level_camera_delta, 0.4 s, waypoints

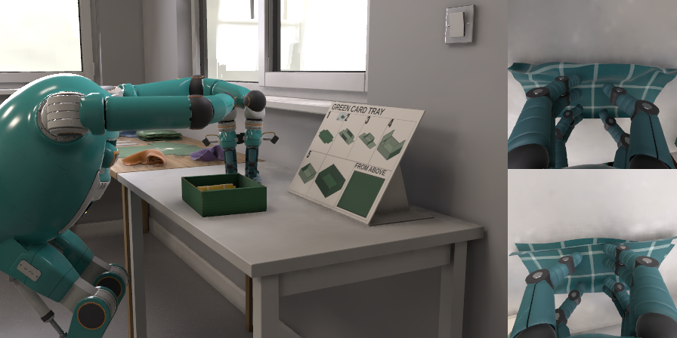R -74 342 1879, 8 100 0, -2 0 100, 29, tips 0 -24 145, 12 22 147, -12 23 146. L -11 337 1881, -6 100 0, 1 0 -100, 30, tips 0 24 146, 12 -23 147, -12 -23 147. Base. Camera 365, 0 17 99, 100 1 0

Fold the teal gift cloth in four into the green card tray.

R501504500500500500501t500499500i500500500m500500500 L500504500500500500499t500500500i500500500m500500500 B500500500
